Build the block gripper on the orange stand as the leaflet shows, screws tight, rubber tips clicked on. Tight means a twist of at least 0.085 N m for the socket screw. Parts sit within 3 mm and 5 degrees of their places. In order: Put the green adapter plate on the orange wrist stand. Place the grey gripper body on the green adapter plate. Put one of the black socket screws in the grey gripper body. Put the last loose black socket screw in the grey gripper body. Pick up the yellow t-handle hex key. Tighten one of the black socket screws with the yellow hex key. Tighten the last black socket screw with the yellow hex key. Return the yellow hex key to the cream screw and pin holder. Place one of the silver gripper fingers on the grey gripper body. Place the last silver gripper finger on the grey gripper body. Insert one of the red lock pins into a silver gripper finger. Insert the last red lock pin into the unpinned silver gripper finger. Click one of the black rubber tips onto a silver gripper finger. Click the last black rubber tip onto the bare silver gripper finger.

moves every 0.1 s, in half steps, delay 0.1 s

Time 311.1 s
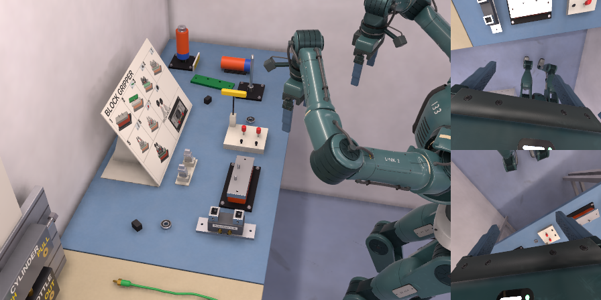C542 R602702563499600500447499415110e646674618 L551705513501600500553500585110e561674443

hold
B502500504
B509499514
B518497528
B527496541
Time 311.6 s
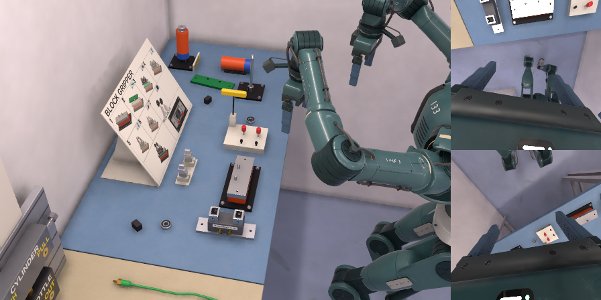C542 R598702562499600500450499413110e638674620 L548705510501600500549500587110e561674441

B534495552
B541495561
B545495568
B548495573
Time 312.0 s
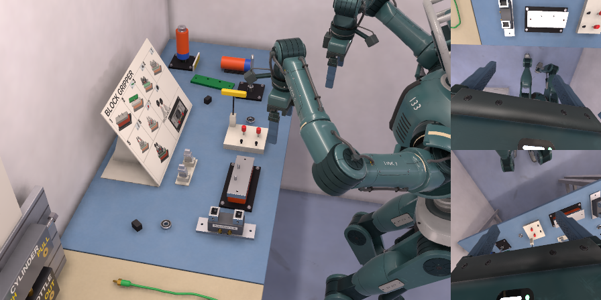C542 R579702559499600500464499407110e615674622 L538705501501600500535500594110e561674435

B548495574
B548495573
B544495567
B540495562
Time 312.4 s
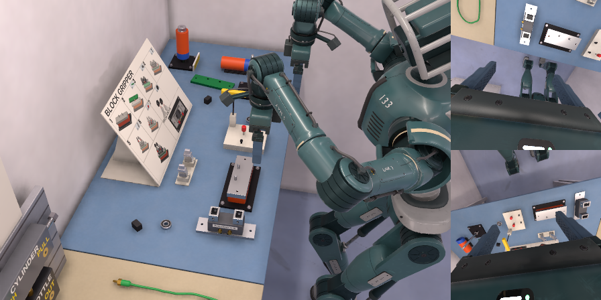C542 R552702550500600499485499401110e574674619 L525705484501600500514499599110e562674425

B534496553
B527497542
B519497529
B510498516
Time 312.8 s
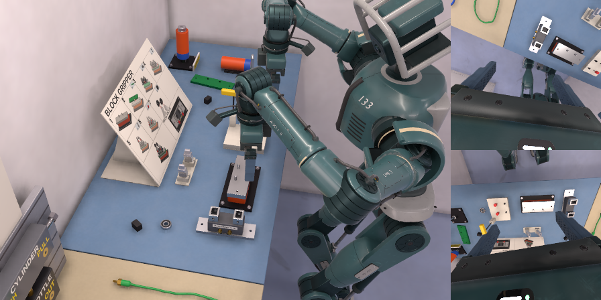C542 R535702540500600499500499400110e544674611 L519705470501600501499499600110e565674418

hold
hold
hold
hold
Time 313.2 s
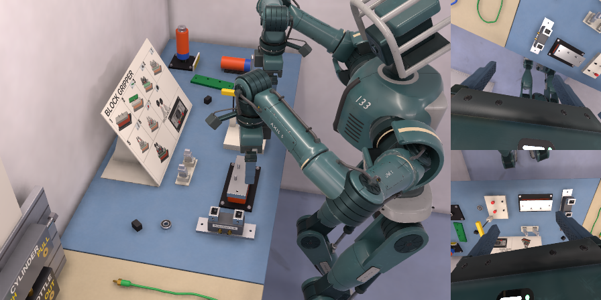C542 R534702539500600499502499400110e539674610 L519705469501600501497499600110e565674416

hold
R493514525500520500462e516490530
R485528552500542500500e535478561
R476540578500558500500e543488580
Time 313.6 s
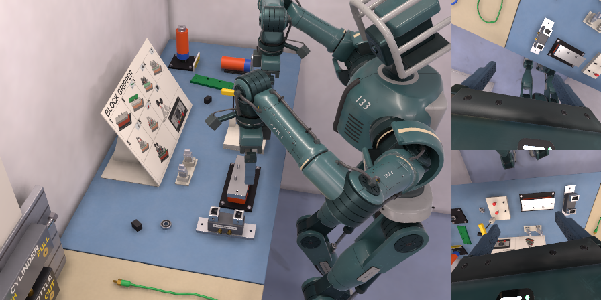C542 R533704543500600500491500400103e541673612 L518705469501600501497499600110e565674416

R471548591500570500500e542510585
R468554598500578500500
R469554599500578500500
R469556599500578500500
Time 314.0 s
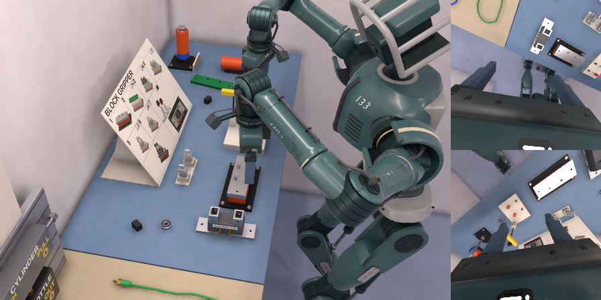C542 R525717566500600499435499424072e552677635 L518705469501600501497499600110e565674416

R468554598500578500500
R469556599502580499500
R469554599502580499500e550528551
R466554599501578502500
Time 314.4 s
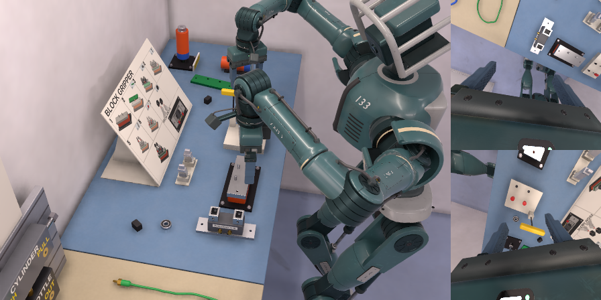C542 R519728584500600499406500467072e560684645 L518705469501600501497499600110e565674416

R466552599501578502500
R468554598500578500500
R469556599500578500500
R467556600503578501500
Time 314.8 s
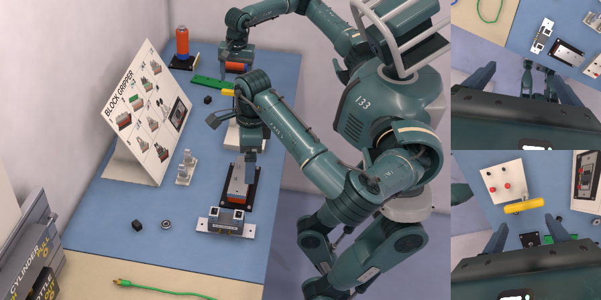C542 R512739606500600499404500526072e569690653 L518705469501600501497499600110e565674416

R468554598503578501500
R466554599501580502500
R469554599500578500500
R467554600500578500500
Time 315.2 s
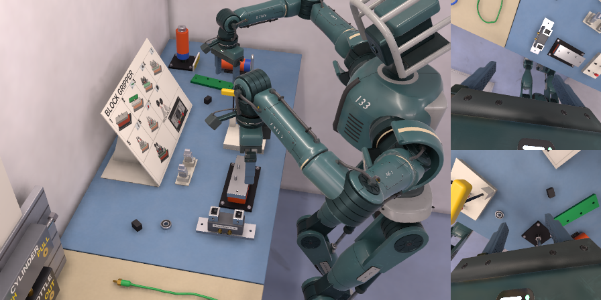C542 R505751628500600500435500576072e574696657 L518705469501600501497499600110e565674416

R466554599501580502500
R466556599501580502500
R466556599501578502500
R467554596501576502500
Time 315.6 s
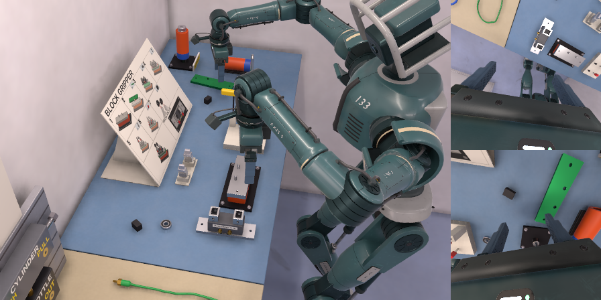C542 R498764650500600499490501600072e573700657 L518705469501600501497499600110e565674416

R469554589501572502500
R478552559501548502500
R486548529501524502500
R493528507
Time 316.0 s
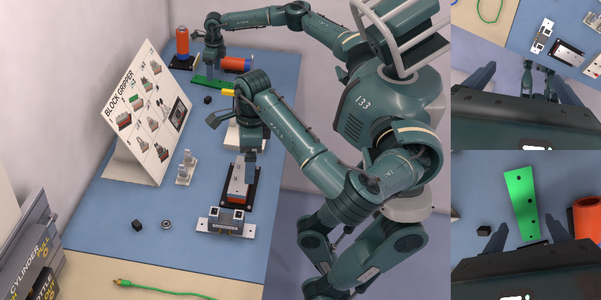C542 R493777667500600500535500594072e565706652 L518705469501600501497500600110e565674416

hold
R498500497500500500500
hold
hold
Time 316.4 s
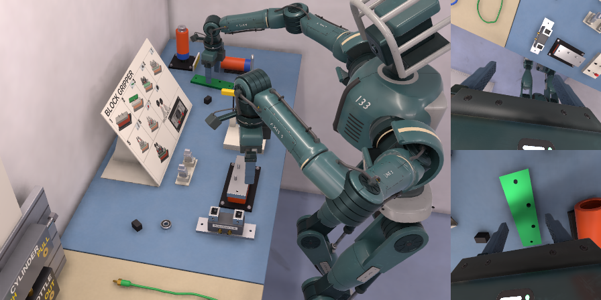C542 R492778667500600500536500593072e564706651 L518705469501600501497499600110e565674416

R500514500
R499530498501500502486
R499534498e492508496
R498528501e488504494
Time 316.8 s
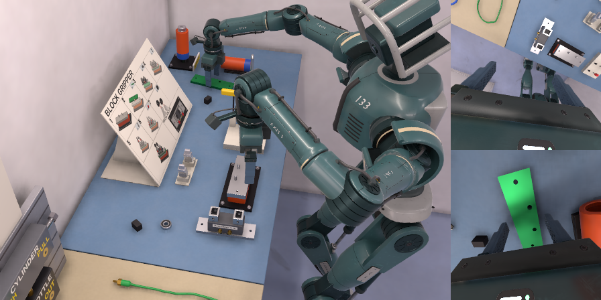C542 R492782667499600500536500593066e564708651 L518705469501600501497500600110e565674416

R500516500e495502496
Re500502500
hold
R500500500500500500460
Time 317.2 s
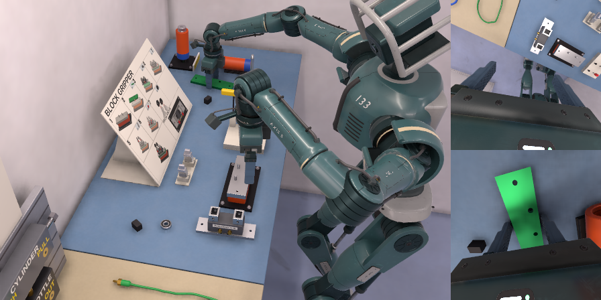C542 R492785667499600500536500593058e563708650 L518705469501600501497499600110e565674416

R498500501500500500460
R500500500500498500460
R500500500500498500490
R500500500500500500490
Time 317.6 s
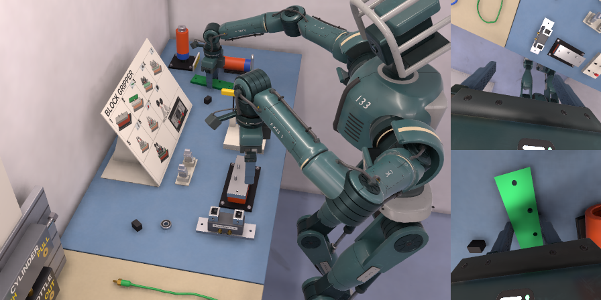C542 R492785667499600500536500593050e563708650 L518705469501600501497499600110e565674416

R500500500500500500490
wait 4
R500476490500496500500
R501448477500490500500
R502428457500480500500
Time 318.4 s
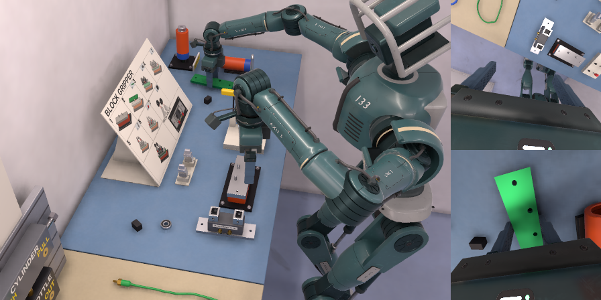C542 R492780664499600500532500595050e565706651 L518705469501600500497500600110e565674416

R504424436500472500500
R500432420499466498500
R496446413499464498500
R489462408500466500500
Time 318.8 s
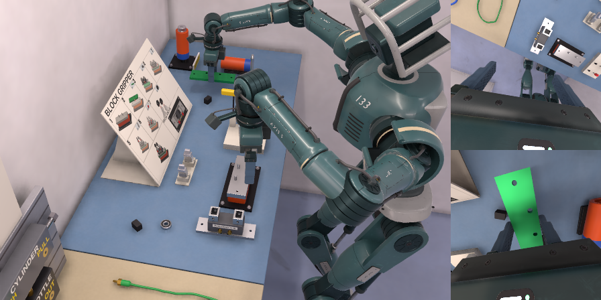C542 R492766648499600500508500600050e567700653 L518705469501600500497500600110e565674416

R485474401500466500500
R483482398499466498500
R480484397499466498500e460488470
R481486399500468500500e460484467
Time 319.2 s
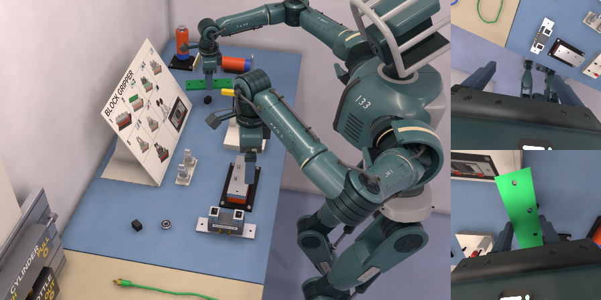C542 R489762629500600500486500599050e563699650 L518705469501600500497500600110e565674416

R481488399500468500500
R481488399500466500500
R483488398498466501500
R493490398498466501500
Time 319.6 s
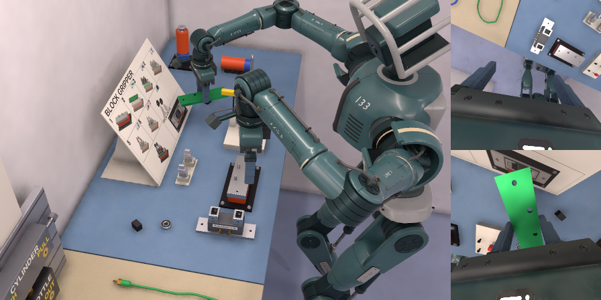C542 R485759607499600501461499592050e553697642 L518705469501600500497500600110e565674417

R505492399500466500500
R518494400500466500500
R532496402499466498500
R543498407499466498500e481492472
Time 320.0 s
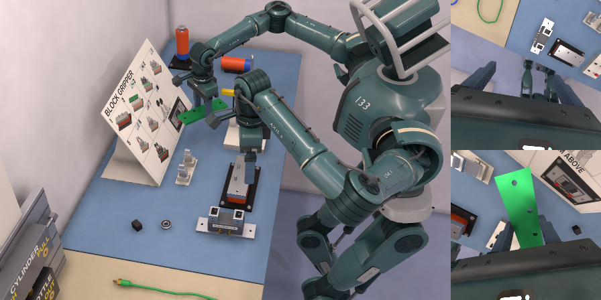C542 R487758585499600500439499579050e546696633 L518705469501600500497500600110e565674417

R547500409500466500500e483488473
R547500407498466501500
R548500408499468498500
R548500408499468498500
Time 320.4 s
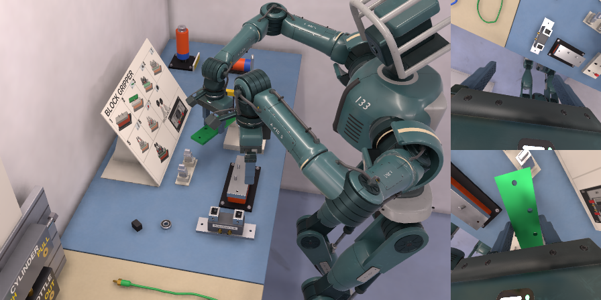C542 R497758564499600500421499561050e542694627 L518705469501600500497500600110e565674417

R548500408500466500500
R548500408500466500500
R547500409500468500500
R549500410500468500500
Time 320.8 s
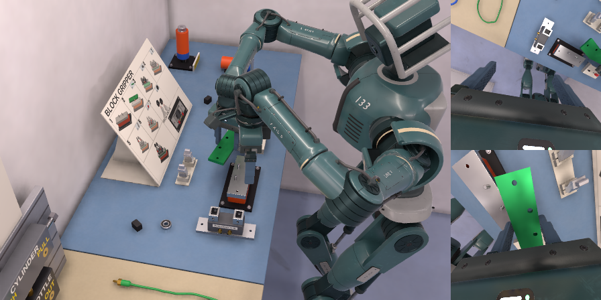C542 R508759544500600500408500539050e536694615 L518705469501600500497500600110e565674417

R548504415498468501500
R536520443498478501500e488504455
R522532472499488498500
R509524492
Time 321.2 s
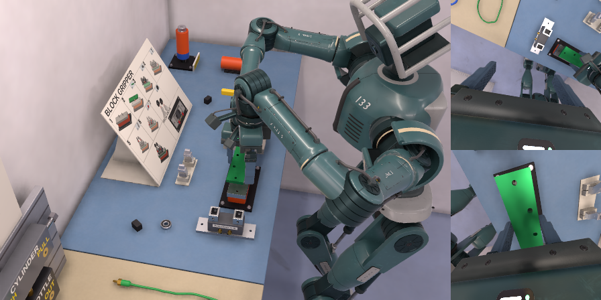C542 R517762529499600500402499520050e532695603 L518705469501600501497499600110e565674417

hold
hold
hold
R499506503
R499514503
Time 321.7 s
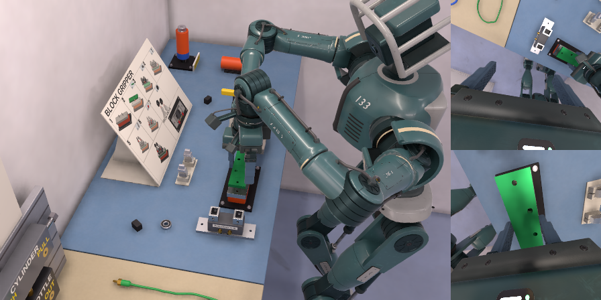C542 R517764528500600499402500519050e532696602 L518705469501600501497499600110e565674416

R501514502
R500512500
R500510500
R500508500
